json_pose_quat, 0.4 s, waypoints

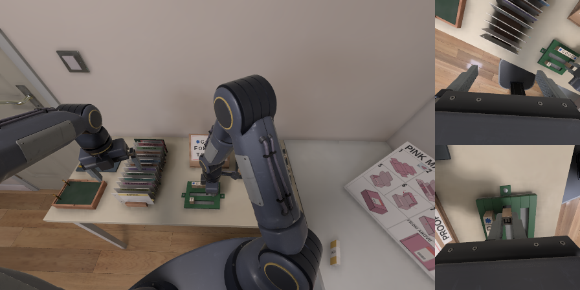R 387 -127 53, -1 0 -100, -93 36 1, 16. L 444 166 276, 0 0 -100, 0 -100 0, 110. Base. Camera 46 -25 776, 61 -22 -76, -34 -94 0
{"right": {"position": [0.387, -0.127, 0.053], "rotation": [0.001, 0.566, -0.824, -0.003], "gripper": 0.016}, "left": {"position": [0.444, 0.166, 0.276], "rotation": [0.000, -1.000, 0.000, 0.001], "gripper": 0.110}, "base": [0.000, 0.000, 0.000]}

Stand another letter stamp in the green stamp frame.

{"right": {"position": [0.386, -0.128, 0.050], "gripper": 0.000}, "left": {"position": [0.444, 0.165, 0.276], "rotation": [0.000, -1.000, 0.000, 0.000]}}
